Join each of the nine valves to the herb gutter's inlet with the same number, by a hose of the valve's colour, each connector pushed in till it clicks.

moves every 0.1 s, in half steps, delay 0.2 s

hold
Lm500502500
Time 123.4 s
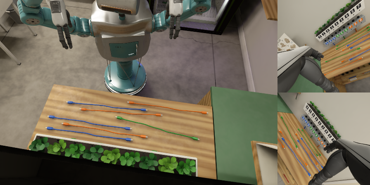C564 R436628378500600500514500401096t515488623i521606624m504606625e383631415 L541624392500600500486500599096t515512623i521394624m504394625e584626440

Li498500500m500519499
Li496500500m500544485
Li495500500m501556462
Li496500500m502544456
Lm502520467
hold
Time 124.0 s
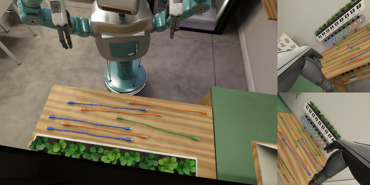C564 R436627378500600500514500401096t515488623i521606624m504606625e383631415 L541624392500600500486500599077t515512623i517394624m505445602e584626440

Lm501502493
Lm500501495
Rm500498500 Lm500500496
Ri498500500m500481499
Ri496500500m500456485
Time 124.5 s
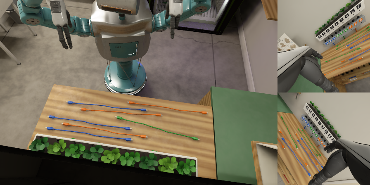C564 R436627378500600500514500401096t515488623i521606624m504606625e383631415 L541624392500600500486500599072t515512623i516395624m506457576e584626440

Ri495500500m501444462
Ri496500500m502456455
Rm502479467
Rm501495485
Rm501498493
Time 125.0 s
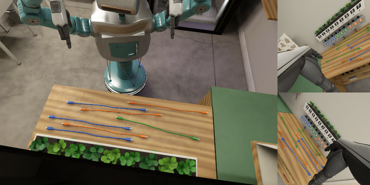C564 R436627378500600500514500401073t515488623i516605624m505546586e383631415 L541624392500600500486500599072t515512623i516395624m506456574e584626440

Rm500500495
R500496502 L500496502
R500486504e500488504 L500486504e498488504
R500472506e500474508 L498472506e498474506
R498460506498500500500e501462510 L498460506498500500500e496462508
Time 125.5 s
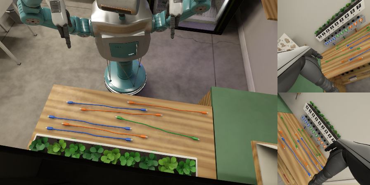C564 R436626379500600500514500401072t515488623i516605624m506544575e384630415 L541623393500600500486500599072t515512623i516395624m506456574e584625441

R498452504e504458508 L500452504e492458508
R500444500e512454505 L500444500e486456505
R502450500e510456505 L500450500e488456503
R500456500e504460506 L500456500e494460504
R500460500e502460506 L500460500e496460506
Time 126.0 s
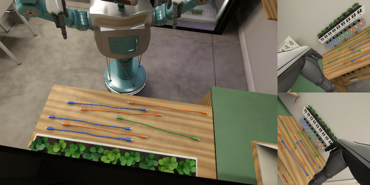C564 R435614380500600499514499401072t515488623i516605624m506544574e385621417 L541611394500600499486501599072t515512623i516395624m506456574e582617442

R500458500e502460508 L500458500e494460506
R500458500e504460506 L500458500e494460504
R500456498e504460506 L500456500e494460504
R500458498e502460506 L500458498e494460504
R500460498e502460506 L500460498e494460504
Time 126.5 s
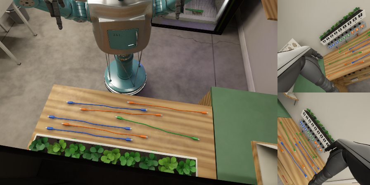C564 R435603380500600499514499401072t515488623i516605624m506544574e386610419 L541600394500600499486501599072t515512623i516395624m506456574e580606444

R500458498e504460504 L500458498e494460504
R500458498e504460504 L500458498e494460502
R500458498e504460504 L502458498e494460502
R502460498e504460504 L502460498e494462502
R502464498e504462504 L500462496e496462502
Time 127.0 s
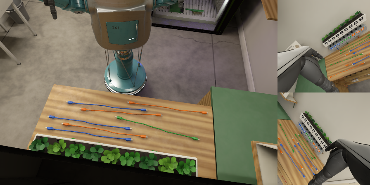C564 R435592379500600499514499401072t515488623i516605624m506544574e387600420 L541588393500600499486501599072t515512623i516395624m506456574e578595445

R500470496e498466502 L500470496e500466502
R500480496e496476500 L500482496502500500500e504474502
R500492496502500500500 L502494496
hold
hold
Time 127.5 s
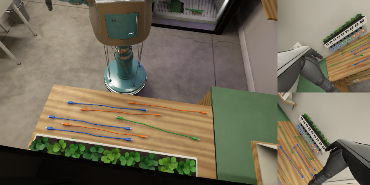C564 R436584379500600499514499401072t515488623i516605624m506544574e388591421 L541581393500600500486500599072t515512623i516395624m506456574e578586445

hold
hold
hold
B507502495
B519506486
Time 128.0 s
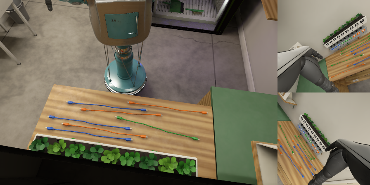C564 R436584379500600500514500401072t515488623i516605624m506544574e388590420 L541581393500600500486500599072t515512623i516395624m506456574e578586445

B533509476
B544512468
B552514462
B557515459
B559515457
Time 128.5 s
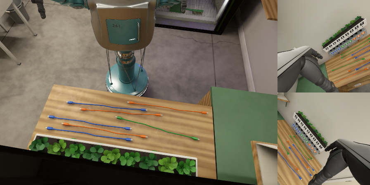C564 R433584367500600500506500400072t515488623i516605624m506544574e389590414 L540581373500600500494500600072t515512623i516395624m506456574e580586427

B557515458
B552514462
B543511469
B532508477
B519505486
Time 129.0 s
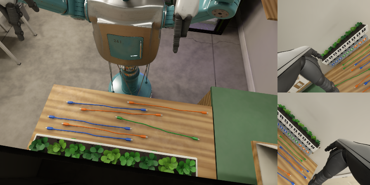C564 R426585346500600500491500400072t515488623i516605624m506544574e389590400 L532581335500600500509499600072t515512623i516395624m506456574e580586382

hold
hold
R500516502498498502500t500501500i499495501e490504505 L500516502498502498500t500499500i500505501e512504501 B500500500
R499540488498498506500t500506501i500489501e481510511 L497540490498502494500t500494501i500511501e524508505
R498566474501496510500t500511501i500484501e473514518 L496568474497504490500t500489501i500516501e532514504
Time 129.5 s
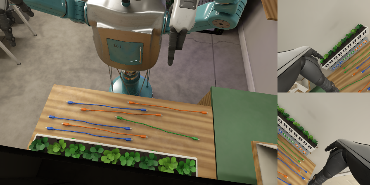C564 R423585342499600500488500401071t515488623i515604624m506544574e388591395 L529582328501600500513500599071t515512623i516396624m506456574e579586369

R500582472501494514500t500515501i500486500e471522510 L496586472495506486500t500485501i500514500e534524496
R501594476499492516500t500514500i500487500e470534498 L495596476495508484500t500486500i500513500e533534486
R500602472499492516500t500513500i500487500e471540490 L494602472495508484500t500487500i500514500e527538478
R500604468499492516500t500513500i500487500e475540487 L494606468495508484500t500487500i500513500e523540479
R500602468499492516500t500513500i500488500e481538487 L496606470495508484500t500487500i500512500e519540477
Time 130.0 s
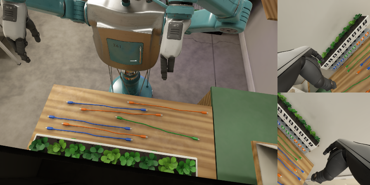C564 R423604336488599499492498400045t515504624i515585625m506544574e382595397 L528601322511599496518502598045t515496624i516415625m506456574e586591368

R500602472497492516500t500512500i500488500 L496604472493508484500t500488500i500511500e515538477
R500602472497492516500t500510500i500489500 L494604472493508486500t500490500i500511500e509536477
R500604470499494516500t500509500i500493500 L494606470495508484500t500491500i500506500e507536478
R500604468499494518500t500509500i500496500 L494606470495508484500t500491500i500504500e501536476
R500602468499492518500t500502499i500496499e498542470 L494606470495508484500t500498499i500503499e496540472
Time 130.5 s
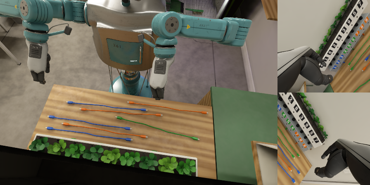C564 R422632328473596496500496400019t515521624i515566625m506543574e377605393 L527629313525596489526504597019t515479624i516434625m506456574e590601362

R500602470499492516500t501515496i502482495m500500498 L494606470493508484500t501485496i502518495m500500498e490548467
R500604470499492516500t500503500i500498500m500501500 L494606470493508484500t500497500i500502500m500501500e490548469
R500604470497492516500m500500501 L496606470493508484500i499498501m500500501e484544471
R500602472497492516500i499507502m500500501 L496606472495508484500i499493503m500500501e482540473
R500602472499492516500t501512496i502488496m500499498 L494606472495508484500t501488496i502513496m500500498
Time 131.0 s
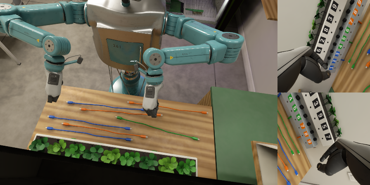C564 R422659319459591493507496400002t516533623i516556624m506544574e377616386 L526657305538591482533505594002t516467623i516444623m506457574e588612354

R500604470499492518500t500501500i500502500m500500499 L494606470493508484500t500499500i500499500m500500499
R500604470497492518500i499504501 L494606470493508484500
R500604470497492516500m500500501e524546466 L496606470493508484500m500500501e468548474
R498604470499492516500e528546466 L496606472495508484500e465548476
R498602470499492516500e530550466 L494606472495508484500e465554480
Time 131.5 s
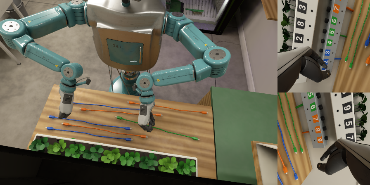C564 R421686311445583489515496401004t515533624i516560625m506544574e381627377 L526685297549583475540504591004t515467624i516440625m506456574e582624346

R500602470499492516500e534554468 L494606468493508486500e461560480
R500600464497492514500e538554470 L494602462493508486500e459558484
R497594456497494512500 L495596458495508488500e457558489
R493580446498496508500 L493582446498506492500e457554493
R492566440500498504500 L492566438498502496500e458548495
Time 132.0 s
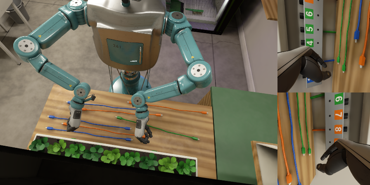C564 R421713302435574484522498402006t515531624i515562625m506544574e390641368 L525712288558574467547502588006t515468624i516438625m506456574e571639341

R493546446500498502500 L493546446e468536498
R496528460 L494528460e476524499
R497510478 L497512478
hold
hold
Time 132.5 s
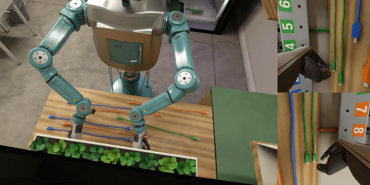C564 R419726290432572483523499403006t515531624i515562625m506544574e400651363 L523726275560572466548502588006t515469624i516438625m506456574e561650340

hold
R501508488498502502500 L497508490498498496500
R503520476496504506500 L495518480496494492500
R506532464497502514500 L492530470493494488500
R504536460495498518500 L494534464491496485500
R502534466495498520500 L494536470491498481500e445558515
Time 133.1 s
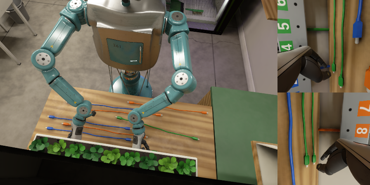C564 R419728287431570483522498402006t515531624i515562625m506544574e403653362 L523728273563570466547502588006t515469624i516438625m506456574e558653340

R501532476495502520500e554554499 L493532480491496481500e449562519
R503524488495510518500 L495524490493492484500e453552521
R502518496497514512500 L498518496495490490500e459538518
R500512498498512506500 L500514498496492494500
R500516500 L500516502
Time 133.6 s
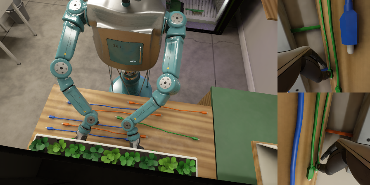C564 R419736280420557483519498402006t515531624i515562625m506544574e418665360 L522736267574557465542501591006t515469624i516438625m506456574e544666343

R500512500 L500512500
L500504500500500500500
hold
hold
R500502500t501502500i500498500 L500502500t501498500i500501500
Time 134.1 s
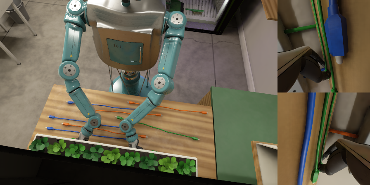C564 R419738280417555487514498401006t514531624i515562625m506544574e424669360 L522738267577554466539502592006t515469624i516438625m506456574e539670346

Rt501504500i501496500 Lt500496500i500503500
R500504500 L500504498
Rt501504500i501495500 L500504498t500496500i500503500
Rt501504500i501495500 Lt501496500i501504500
R500504500500502500500t501504500i501494500 Lt501496500
R498502500t501504500i501493499 L500500500t501498500i500501500
R498498502t501500500i500495499 L500496502500498500500t501497499i501504499
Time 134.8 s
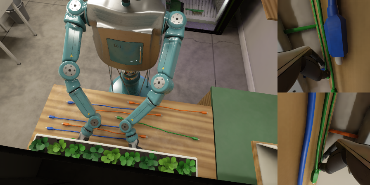C564 R419738279417554487514498401001t515535624i516559626m506543574e424669360 L522739267577554466539502592001t514465624i516441625m506456574e538671346

R499492512t501505498i501491497m500500499 L503490510t501491497i501510497m500500497
R502484526t501510497i502488496m500500497 L503482522i501509497
R505476542t500508498i501491497 L506476538t500496499i500505499m500500497
R505472550i501493498m500500497e446484505 L507472548m500500497
R504468538i501491497m500500497e456488507 L504468534t501495498i501505498m500500497
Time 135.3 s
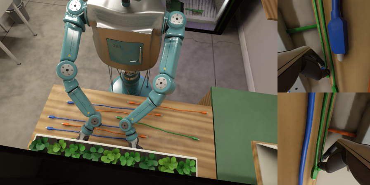C564 R420737282417555487514498401000t515536624i516555626m506544573e421667360 L522737269577554467538502592000t515462624i516443625m506456572e542669345

R501468516t501509497i502490496m500500497 L503468516t500492498i501507498m500500497
R498478502t501510497i502488496m500500497 L502480504t501491497i502508497m500500497
Rt500506498i501492498m500500497 Lt500495499i501505499m500500497
Ri501493498m500500497 Lm500500497
R500500500m500501498
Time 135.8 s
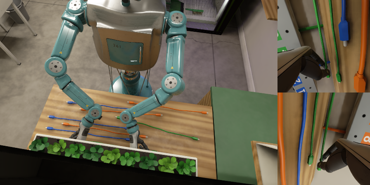C564 R421730289417555487514498401000t515537624i516556626m506544568e411663361 L523730276577554467538502592000t515462624i516443625m507456568e550663342

hold
Ri501493498
R500498502502502500500 L500498502502498500500
R500496506502504496500 L500492506504496504500
R501490510502508492500 L501486510506492508500
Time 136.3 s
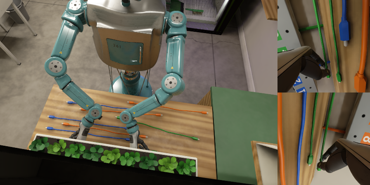C564 R421729289417554488513498401000t515536624i516555626m506545566e412663361 L523729276577554467538502592000t515463624i516443626m507456565e550663342

R501486514503512488500 L503484514509488511500
R501486514505512486500 L501484516509488511500
R503490512503510488500 L501486514507490510500
R503494510502508492500 L501490510504494506500
hold
